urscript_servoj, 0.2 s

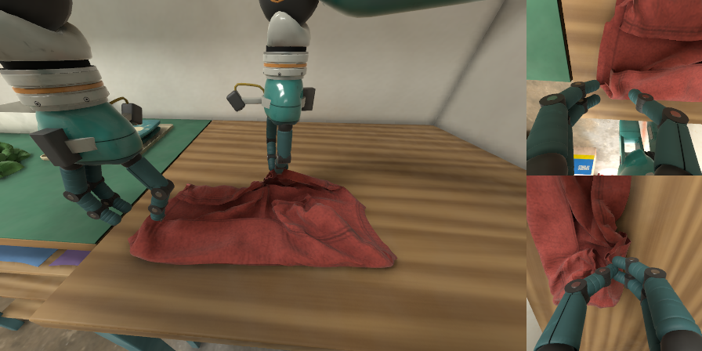R joints 86 25 -73 78 81 -86 58, 478 7 78, 0 0 -100, 98 18 0, 0, tips 0 -3 146, 12 5 147, -12 4 147. L joints 71 67 -74 125 -101 80 -14, 352 207 68, -1 1 -100, 4 -100 -1, 40, tips 0 29 145, 12 -28 146, -12 -28 146. Torso joints 483. Base. Head 6 36. Camera 195 9 255, 81 8 -58, 10 -100 0
servoj([1.4926, 0.4433, -1.2805, 1.3584, 1.4184, -1.4988, 1.0207]) # right
rq_move(255) # right
set_thumb([0.000, -0.003, 0.146]) # right
set_index([0.012, 0.005, 0.147]) # right
set_middle([-0.012, 0.004, 0.147]) # right
servoj([1.2368, 1.1725, -1.2834, 2.1779, -1.7700, 1.3937, -0.2440]) # left
rq_move(174) # left
set_thumb([0.000, 0.029, 0.145]) # left
set_index([0.012, -0.028, 0.146]) # left
set_middle([-0.012, -0.028, 0.146]) # left
set_torso([0.483])
set_base([0.000, 0.000, 0.0000])
set_head([0.0988, 0.6209])

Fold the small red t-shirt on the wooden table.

servoj([1.5006, 0.4577, -1.2726, 1.3728, 1.4280, -1.5103, 0.9944]) # right
set_thumb([0.000, 0.025, 0.127]) # right
set_index([0.012, -0.016, 0.135]) # right
set_middle([-0.012, -0.018, 0.134]) # right
rq_move(173) # left
set_thumb([0.000, 0.030, 0.145]) # left
set_middle([-0.012, -0.028, 0.147]) # left
